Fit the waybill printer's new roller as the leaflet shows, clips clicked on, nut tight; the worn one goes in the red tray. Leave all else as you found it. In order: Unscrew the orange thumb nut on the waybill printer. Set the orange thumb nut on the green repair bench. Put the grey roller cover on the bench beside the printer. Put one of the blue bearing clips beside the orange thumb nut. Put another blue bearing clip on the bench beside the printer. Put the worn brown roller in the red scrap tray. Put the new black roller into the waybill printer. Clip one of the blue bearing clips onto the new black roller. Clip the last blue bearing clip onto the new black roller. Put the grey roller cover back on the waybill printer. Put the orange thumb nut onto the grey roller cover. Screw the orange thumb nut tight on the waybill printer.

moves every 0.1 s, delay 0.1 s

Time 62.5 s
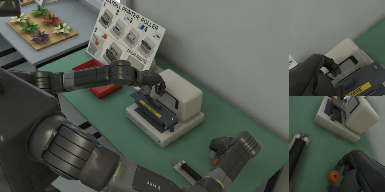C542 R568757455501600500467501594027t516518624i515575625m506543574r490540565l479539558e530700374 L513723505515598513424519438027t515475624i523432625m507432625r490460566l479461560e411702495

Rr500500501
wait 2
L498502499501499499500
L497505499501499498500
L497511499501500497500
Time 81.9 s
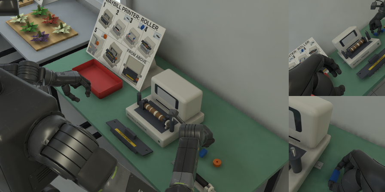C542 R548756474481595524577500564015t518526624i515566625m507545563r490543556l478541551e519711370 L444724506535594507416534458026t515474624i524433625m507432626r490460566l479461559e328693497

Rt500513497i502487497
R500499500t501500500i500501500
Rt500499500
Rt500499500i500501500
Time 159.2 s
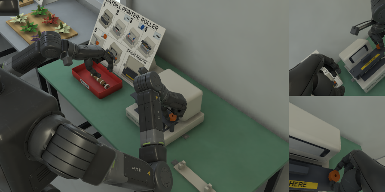C542 R529731486500600501596500528014t514527624i515566626m507545563r490542556l478541551e508715406 L465702515534594507416534458030t514476624i524431625m506431625r490460566l478461560e361706503

R500499498499447500500t501498500i500502500
R500499498500440500500t500496500i500503500
R500499499501439500500t500495500i500505500m500499505r500498504l501500502
R500499499501438501500t500497500i500504500m500499506r499499504l501499505
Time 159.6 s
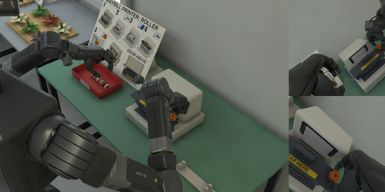C542 R529731486501600499556500583019t515524624i515569626m507545563r491542556l478541552e519711391 L466702515534594507416534458030t514476624i524431625m506431625r490460566l478461560e361706503

R500499499501438501500i500502500m499500506r499499507l500500504
R500498500501439501500t500503500i500498500m499500508r499499507l500499506
R500498500501439501500t500506500i500494500
R500498500501440501500r500500503l501499503
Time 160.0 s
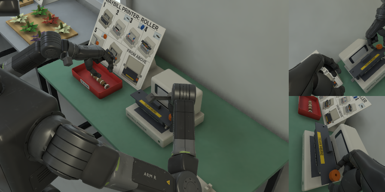C542 R529731486501600499476501597020t515523624i515572626m506544572r490540564l478539558e528701391 L466702515534594507416534458030t514476624i524431625m506431625r490460566l478461560e361706503

R499498500501450501500t500505500i500494500m500500501
R498498500501466501500t500503499i500495499
R498498499500498500500t501509498i502489497m500500498r500500498l500500498
R499498498500532500500t502516495i503483494m500500497r500500497l501500497
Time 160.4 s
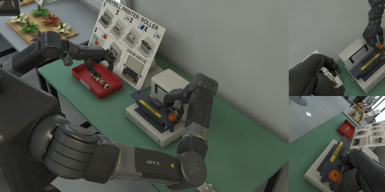C542 R529731486500600500426500567013t515527624i515567626m506543574r490540566l479539560e529696399 L466702515534594507416534458030t514476624i524431625m506431625r490460566l478461560e361706503

R500498498500553500500t502519494i503482494m500500497
R500498498500557500500t503520494i502482494m500500497r500500497l501501497e492518471
R499498499500559500500i502481494m500500497r500500497
R499498500500561500500t503518495m500500497l500500498
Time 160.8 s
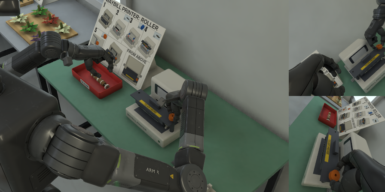C542 R529731486500600499484501599010t514530624i516566625m506544570r490540562l479540556e526703388 L466702515534594507416534458030t514476624i524431625m506431625r490460566l478461560e361706503

R499498500501561499500m500500497r500500497l500500498
R499498500501562499500
R499498500500561499500t503518494m500500497r500501497l500501498
R500498500500562500500t503517494
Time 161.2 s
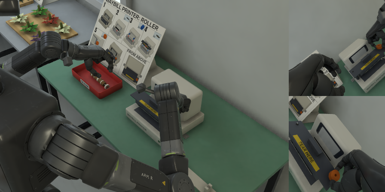C542 R529731486499600500562500578011t515529624i515566625m506544567r490540559l479540554e517711395 L466702515534594507416534458030t514476624i524431625m506431625r490460566l478461560e361706503

R500498500500552499500t501508498i501491498m500500499r500500499
R499498500500537499500t499500500i500501500m500500502r500499501l500499501
R499498500499506499500i500502500
R500498499500472499500t500499500i500502500
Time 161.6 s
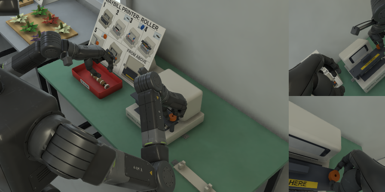C542 R529731486500600500596500528013t514528624i515567625m506544566r490540559l478540553e509714405 L465702515534594507416534458030t514476624i524431625m506431625r490460566l478461560e361706503

R501499498500448500500t501499500i500502500
R501499498500440500500t501497500i500503500
R500499499500439500500t501494500i500503500m500500502r500500503l501500502
R500498499501440501500t501494500i500503500m500500505l500500503
